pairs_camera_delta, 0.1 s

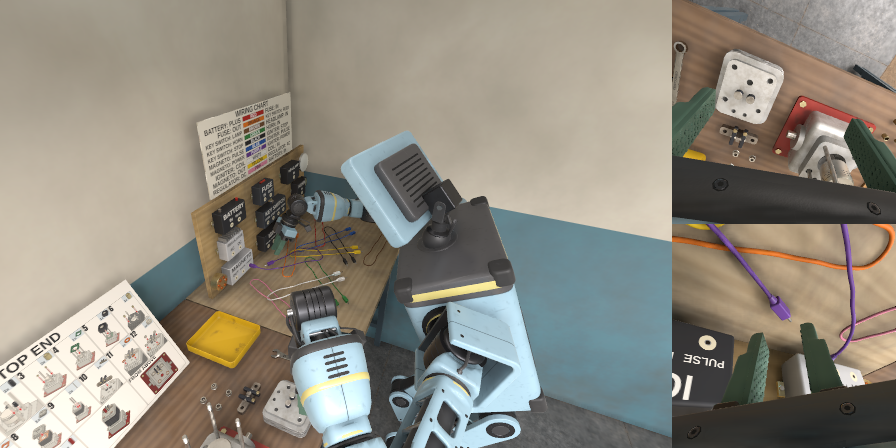R -242 103 1359, -45 85 28, 43 48 -77, 29. L -48 325 698, -4 86 52, -20 50 -84, 110. Base. Camera 870, 4 -85 -52

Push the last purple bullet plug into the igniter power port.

R: position x=+3 y=+1 z=+8 rotation rx=+0.1 ry=-3.4 rz=-2.1 | L: position x=+0 y=+0 z=+0 | base forward=+0 left=+0 turn_left=+0.0
